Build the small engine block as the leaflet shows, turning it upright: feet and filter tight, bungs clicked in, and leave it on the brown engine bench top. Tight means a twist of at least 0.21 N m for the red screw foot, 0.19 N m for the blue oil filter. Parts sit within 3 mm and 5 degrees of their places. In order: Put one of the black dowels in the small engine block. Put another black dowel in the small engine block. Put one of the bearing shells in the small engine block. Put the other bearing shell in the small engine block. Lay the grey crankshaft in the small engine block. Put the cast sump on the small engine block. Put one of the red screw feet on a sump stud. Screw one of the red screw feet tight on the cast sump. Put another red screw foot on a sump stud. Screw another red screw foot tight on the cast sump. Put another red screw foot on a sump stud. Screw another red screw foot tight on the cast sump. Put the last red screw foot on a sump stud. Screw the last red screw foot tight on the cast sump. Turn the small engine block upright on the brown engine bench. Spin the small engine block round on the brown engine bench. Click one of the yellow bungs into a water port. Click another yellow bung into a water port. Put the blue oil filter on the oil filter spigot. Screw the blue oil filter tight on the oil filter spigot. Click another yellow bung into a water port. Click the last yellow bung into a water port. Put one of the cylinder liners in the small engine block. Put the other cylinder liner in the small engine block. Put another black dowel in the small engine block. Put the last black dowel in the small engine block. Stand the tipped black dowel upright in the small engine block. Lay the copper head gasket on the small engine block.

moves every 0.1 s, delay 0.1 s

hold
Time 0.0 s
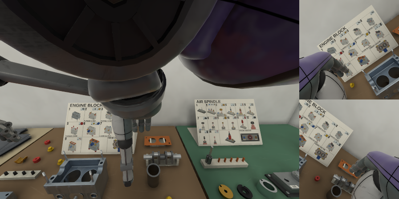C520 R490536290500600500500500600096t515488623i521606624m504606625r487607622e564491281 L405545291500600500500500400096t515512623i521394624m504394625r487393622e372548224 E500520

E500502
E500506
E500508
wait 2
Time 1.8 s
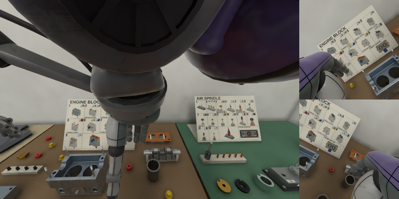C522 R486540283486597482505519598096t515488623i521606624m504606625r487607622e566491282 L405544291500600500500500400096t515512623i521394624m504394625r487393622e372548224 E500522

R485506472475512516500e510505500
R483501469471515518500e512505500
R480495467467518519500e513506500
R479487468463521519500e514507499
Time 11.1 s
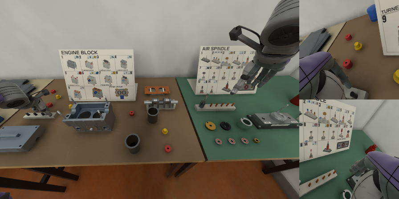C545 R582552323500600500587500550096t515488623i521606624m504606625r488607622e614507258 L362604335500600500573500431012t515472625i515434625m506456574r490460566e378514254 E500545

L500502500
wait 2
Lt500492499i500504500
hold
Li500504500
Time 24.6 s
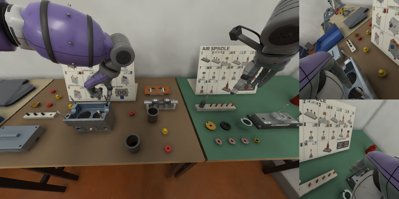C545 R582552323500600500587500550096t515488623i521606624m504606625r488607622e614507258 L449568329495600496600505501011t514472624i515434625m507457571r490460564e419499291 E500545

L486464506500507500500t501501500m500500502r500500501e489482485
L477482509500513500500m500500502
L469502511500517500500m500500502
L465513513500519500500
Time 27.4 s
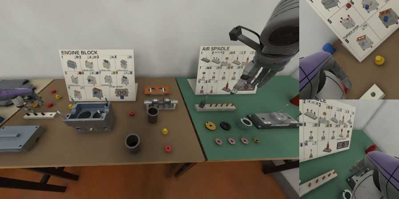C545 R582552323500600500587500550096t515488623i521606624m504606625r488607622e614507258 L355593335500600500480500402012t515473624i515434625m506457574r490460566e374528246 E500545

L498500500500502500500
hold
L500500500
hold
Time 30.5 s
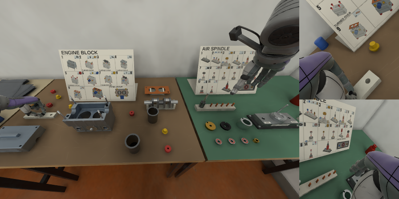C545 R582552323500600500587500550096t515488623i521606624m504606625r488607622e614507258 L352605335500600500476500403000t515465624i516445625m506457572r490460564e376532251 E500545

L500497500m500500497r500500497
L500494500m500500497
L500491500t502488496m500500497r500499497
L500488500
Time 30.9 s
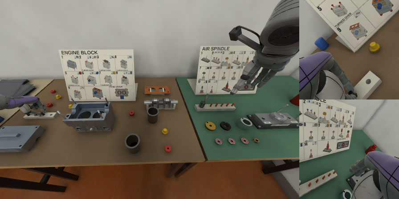C545 R582552323500600500587500550096t515488623i521606624m504606625r488607622e614507258 L352604335500600500476500403000t514464624i516445626m506456569r490460561e376532251 E500545

L500489500m500500497r500499497e499493497
L500493500
L500496500m500500497r500499498
hold
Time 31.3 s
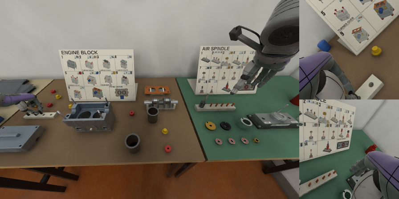C545 R582552323500600500587500550096t515488623i521606624m504606625r488607622e614507258 L352600335500600500476500403000t514465624i516445626m506456566r490459558e375530250 E500545

Lm500499497r500499499
hold
hold
L500494500
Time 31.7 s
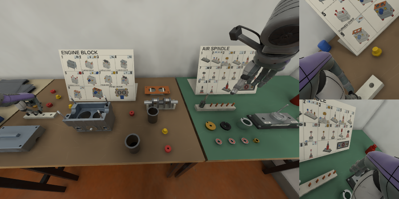C545 R582552323500600500587500550096t515488623i521606624m504606625r488607622e614507258 L352600335500600500476500403000t514465624i516445626m506455563r490457556e375529249 E500545

L500486500
L500474500
L500463501
L500455500
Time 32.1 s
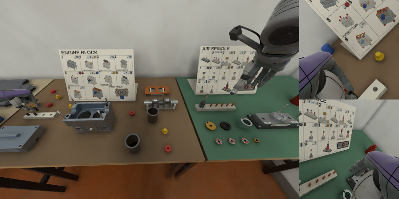C545 R582552323500600500587500550096t515488623i521606624m504606625r488607622e614507258 L352592335500600500476500403000t514465624i516445626m506455563r490457556e375528248 E500545

L500452500
L500454500
L500458500
L500470500e502490502
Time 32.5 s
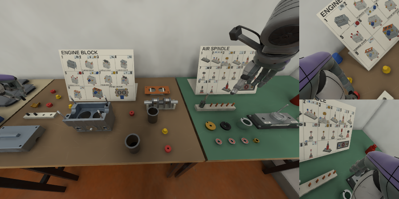C545 R582552323500600500587500550096t515488623i521606624m504606625r488607622e614507258 L352572335500600500476500403000t514465624i516445626m506455563r490457556e374524245 E500545

L500481501
L500491501
hold
hold
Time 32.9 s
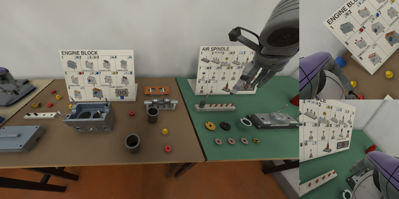C545 R582552323500600500587500550096t515488623i521606624m504606625r488607622e614508258 L352565335500600500476500403000t514465624i516445626m506455563r490457556e374522246 E500545

hold
B500501500
B500504500
B499509501
Lt503487496r500499499 B498514501
B498518501
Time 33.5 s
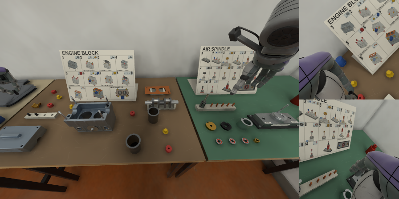C545 R582552323500600500587500550096t515488623i521606624m504606625r488607622e614507258 L352565335500600500476500403000t514465624i516445626m506455563r490457556e374522246 E500545

B498522501
B498526502
B497529503
B497531503
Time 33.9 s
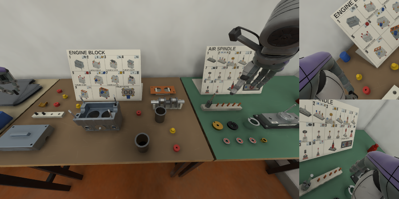C545 R582552323500600500587500550096t515488623i521606624m504606625r488607622e614508258 L352565335500600500476500403000t515465624i516445626m506455563r490457555e374522246 E500545

B497534502
B497536502
B496537503
B496538503
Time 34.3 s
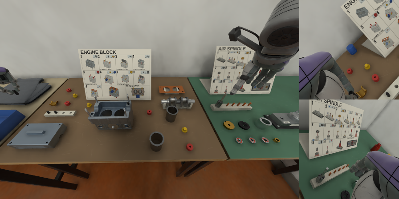C545 R582552323500600500587500550096t515488623i521606624m504606625r488607622e614508258 L352565335500600500476500403000t515465624i516445626m506455563r490456555e374522246 E500545

B496539503
B496538503
B496537503
B497536502
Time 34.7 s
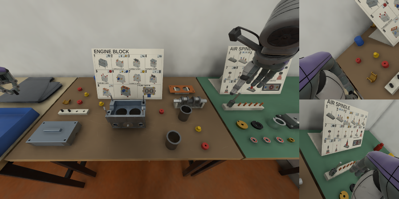C545 R582552323500600500587500550096t515488623i521606624m504606625r488607622e612507258 L352565335500600500476500403000t515465624i516445626m506455563r490456555e372522245 E500545

B497533502
B497530502
B497527502
B498524502
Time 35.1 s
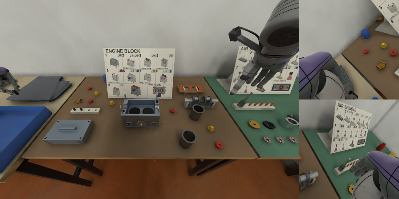C545 R582552323500600500587500550096t515488623i521606624m504606625r488607622e614507258 L352565335500600500476500403000t515465624i516445626m506455563r490456555e375522246 E500545

B498520502
L500500500 B498516501
B499511501
B500507500
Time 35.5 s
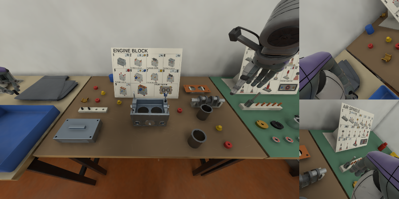C545 R582552323500600500587500550096t515488623i521606624m504606625r488607622e614507258 L352565335500600500476500403000t515465624i516445626m506455563r490456555e375522246 E500545

hold
hold
hold
hold
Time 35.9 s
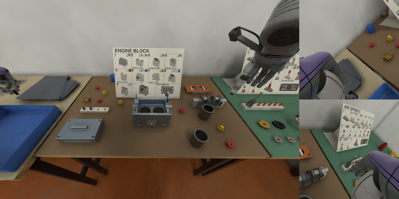C545 R582552323500600500587500550096t515488623i521606624m504606625r488607622e614507258 L352565335500600500476500403000t515465624i516445626m506455563r490456555e374522246 E500545

hold
L507500499500502500500
L516500498500505500500
L530499497500509500500
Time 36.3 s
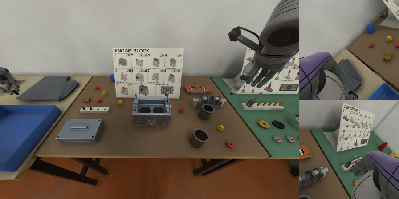C545 R582552323500600500587500550096t515488623i521606624m504606625r488607622e614508258 L353565335500600500475500403000t515465624i516445626m506455563r490456555e374522245 E500545

L542499496500512499500
L549499495500514499500
L551500494499515499500
L554499495499517499500
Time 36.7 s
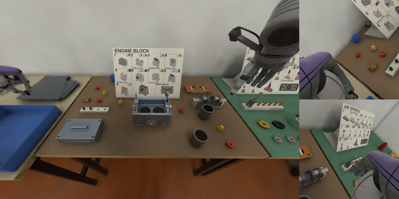C545 R582552323500600500587500550096t515488623i521606624m504606625r488607622e614508258 L369565333500600500460500408000t515465624i516445626m506455563r490456555e373523241 E500545

L553499495500516499500
L553499495500516498500
L553499494500516498500
Re500501500 L554499495500516499500e502494509
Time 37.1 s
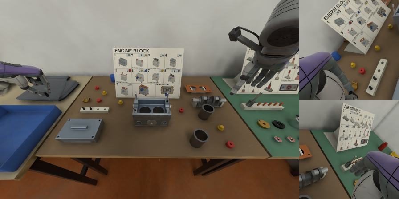C545 R582552323500600500587500550096t515488623i521606624m504606625r488607622e614507258 L392565331501600500440500420000t515465624i516445626m506455563r490456555e373524240 E500545

L554499495499516499500e503492512
L553499495499516499500e505491515
L553500495500516499500
L552499495500516499500
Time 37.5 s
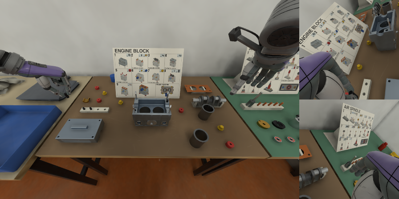C545 R582552323500600500587500550096t515488623i521606624m504606625r487607622e614508258 L415564328501600499422500437000t515465624i516445626m506455563r490456555e374521245 E500545

L553499494500516499500
L553499495500515499500
L554499495500516499500
L553499495499516499500e516490530
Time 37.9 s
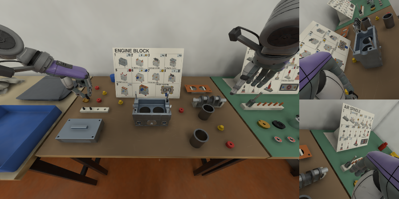C545 R582552323500600500587500550096t515488623i521606624m504606625r488607622e614508258 L441564326501600499409501459000t515465624i516445626m506455563r490456555e379517258 E500545

L552500494499516499500e518489530
L552499495500515499500e521490531
L552499495500515498500e523493531
L552499495500515498500
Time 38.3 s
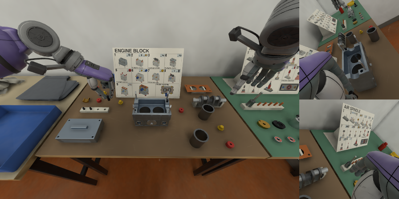C545 R582552323500600500587500550096t515488623i521606624m504606625r488607622e614508258 L460564324501600498402501479000t515465624i516445626m506455563r490456555e386514268 E500545

L547499496500514499500
L535500497500511500500
L522500497500507499500
L510500498
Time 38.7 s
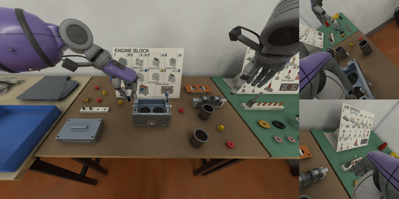C545 R582552323500600500587500550096t515488623i521606624m504606625r488607622e614508258 L479563322502600497400502499000t515465624i516445626m506455563r490456555e397512280 E500545

hold
hold
hold
L500503501
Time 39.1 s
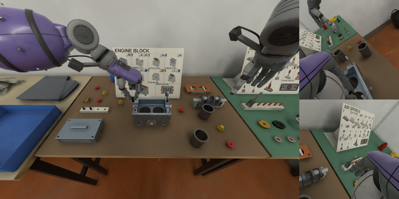C545 R582552323500600500587500550096t515488623i521606624m504606625r488607622e614508258 L482563321503600497400503501000t515465624i516445626m506455563r490456555e398513282 E500545

L500507501
L500513501499500499500e500504501
L499518501498500499500e501505502
L499522501498500499500
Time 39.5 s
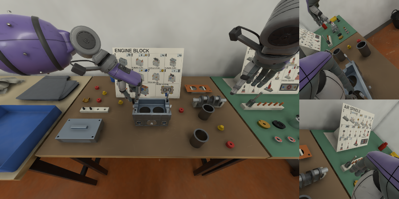C545 R582552323500600500587500550096t515488623i521606624m504606625r488607622e614508258 L482567322504600496400504501000t515465624i516445626m506455563r490456555e398514282 E500545

L500523502498500499500
L500520502499500499500
L500516501
L500511500500500499500
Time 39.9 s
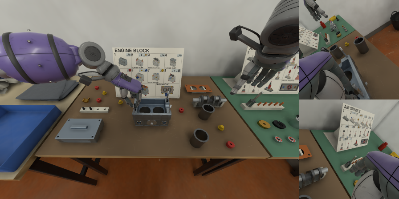C545 R582552323500600500587500550096t515488623i521606624m504606625r487607622e614508258 L482577322505600493400505501000t515465624i516445626m506455563r490456555e399519284 E500545

L500507500
hold
hold
hold
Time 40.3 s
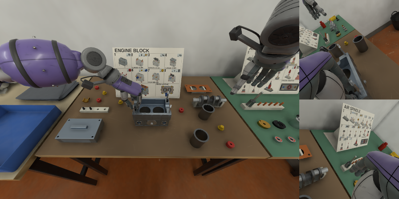C545 R582552323500600500587500550096t515488623i521606624m504606625r488607622e614508258 L482579322506600493400506501000t515465624i516445626m506455563r490456555e399520284 E500545

L500502500
L500504500
L500505500
L500505500
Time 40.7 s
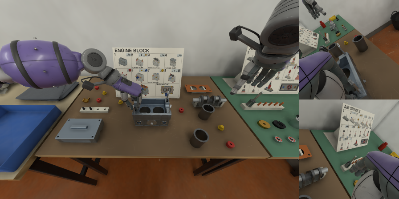C545 R582552323500600500587500550096t515488623i521606624m504606625r488607622e614508258 L482580322506600493400506501000t515465624i516445626m506455563r490456555e399521284 E500545

hold
hold
Lt502491497i502510496
L500500500t501497499i501504499
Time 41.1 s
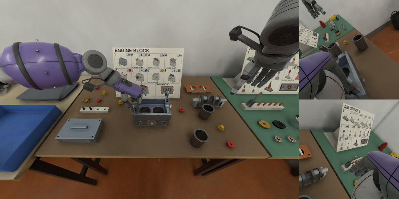C545 R582552323500600500587500550096t515488623i521606624m504606625r487607622e614508258 L482580322506600493400506501000t515465624i516445626m506455563r490456555e399521284 E500545

L500499500t500501500i500499500
Lt500501500
L500499500t500502500i499498500
L500498500t500502500i499498500
